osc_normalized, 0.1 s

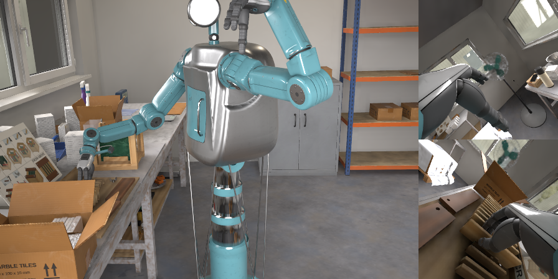R 541 -140 58, 11 23 -97, 42 87 26, 15, tips 15 32 124, 24 62 125, 6 62 125. L 215 564 631, 40 32 -86, -57 -64 -51, 96, tips 15 12 123, 21 -106 124, 4 -106 125. Base. Camera 630 1431 666, -35 -90 -27, -93 37 -3

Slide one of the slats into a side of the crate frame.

[0.000, 0.000, 0.000, 0.000, 0.000, 0.000, 0.86, 0.000, 0.000, 0.000, 0.000, 0.000, 0.000, 0.000, 0.000, 0.000, 0.000, 0.000, 0.000, 0.000, 0.000, 0.000, -1.00, 0.000, 0.000, 0.000, 0.000, 0.000, 0.000, 0.000, 0.000, 0.000, 0.000, 0.000, 0.000]
